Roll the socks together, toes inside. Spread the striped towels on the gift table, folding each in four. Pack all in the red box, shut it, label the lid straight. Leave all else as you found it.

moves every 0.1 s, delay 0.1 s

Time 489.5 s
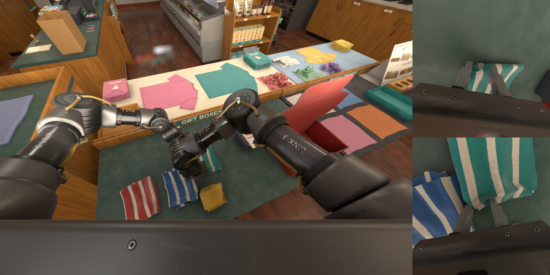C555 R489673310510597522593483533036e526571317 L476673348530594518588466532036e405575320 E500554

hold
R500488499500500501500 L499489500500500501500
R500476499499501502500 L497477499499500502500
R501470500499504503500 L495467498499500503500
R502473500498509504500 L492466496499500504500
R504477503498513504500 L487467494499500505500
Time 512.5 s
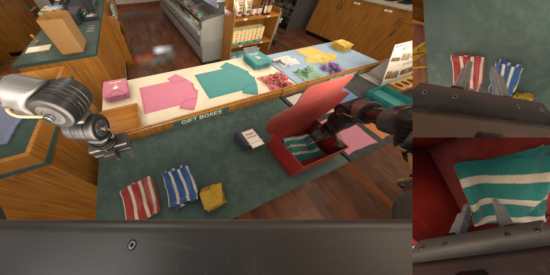C555 R650668355502599510406506466045e632566297 L419625310495599514594500534036e368530297 E500554

R500489499500500499500
R500477498500500498500
R498464498501500497500e513470489
R496458495501500496500
R493454494
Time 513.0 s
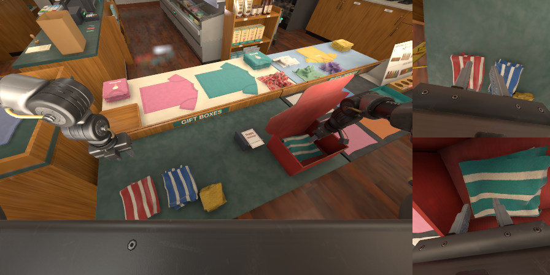C555 R649659354505599511406509466045e635560295 L419625310495599513594500534036e368530297 E500554

R490455492500500498500
R486457490499500498500
R482457489
R478458487498500498500
R476460486e503477492
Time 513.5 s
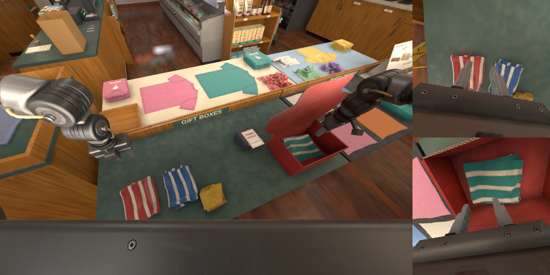C555 R643637350509599511407513466045e641546287 L419625310495599513594500534036e368530297 E500554

R478468488499501499500
R483477491499501499500
R491489495
hold
hold
